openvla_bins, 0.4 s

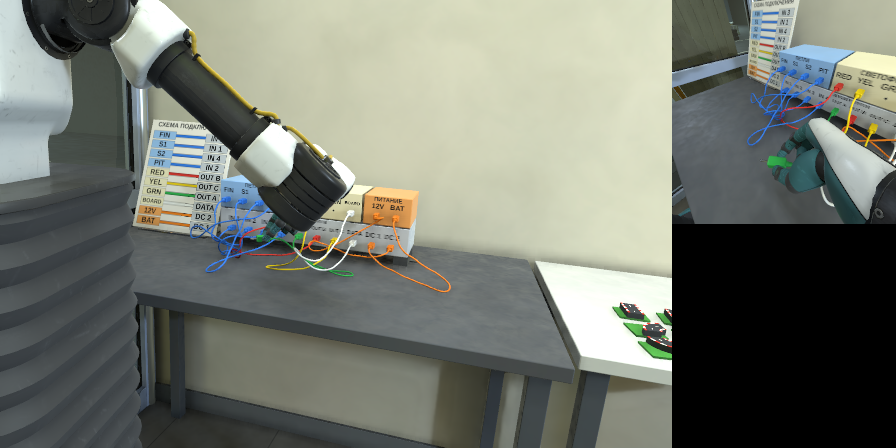R -158 28 1078, -64 77 6, -18 -22 96, 3, tips 16 34 124, 18 59 125, 7 45 63, -10 43 56, -22 42 51. Base. Camera 395, 6 -97 -23

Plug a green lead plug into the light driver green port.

172 101 162 122 218 140 0 128 129 128 128 127 128 128 128 128 128 128 128 128 128 128 128 128 128
